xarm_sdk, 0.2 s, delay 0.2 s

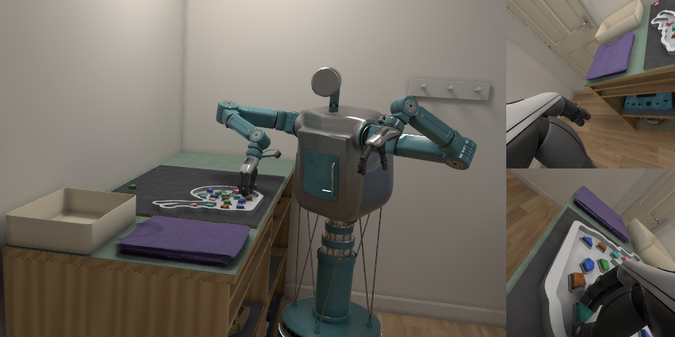R 453 -90 887, 0 0 -100, 93 36 0, 23, tips 15 27 124, 24 65 126, 7 66 125. L 369 441 1080, 0 0 -100, -100 0 0, 96, tips 15 12 123, 21 -106 124, 4 -106 125. Base. Camera 1696 1480 1406, -61 -76 -21, -79 62 5
right.set_servo_cartesian([453.2, -90.4, 887.3, -179.9, -0.1, 111.2])
right.set_gripper_position(206)
right.move_thumb(15.3, 27.3, 124.4)
right.move_index(23.8, 65.1, 125.9)
right.move_middle(6.6, 66.2, 125.3)
left.set_servo_cartesian([369.2, 440.7, 1079.7, 180.0, 0.0, -90.0])
left.set_gripper_position(850)
left.move_thumb(15.2, 12.0, 123.1)
left.move_index(21.2, -105.7, 124.2)
left.move_middle(4.1, -106.2, 125.3)
base.move(0.0, 0.0, 0.0)

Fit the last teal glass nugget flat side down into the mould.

right.set_servo_cartesian([453.1, -90.4, 883.8, -180.0, -0.1, 111.2])
right.set_gripper_position(73)
right.move_thumb(15.2, 31.9, 123.6)
right.move_index(23.9, 61.7, 124.6)
right.move_middle(6.6, 64.7, 124.9)
left.set_servo_cartesian([369.4, 440.9, 1079.5, 180.0, 0.0, -90.0])
left.move_index(23.6, -105.6, 124.3)
left.move_middle(6.1, -106.2, 125.3)
base.move(0.1, 0.1, 0.0)
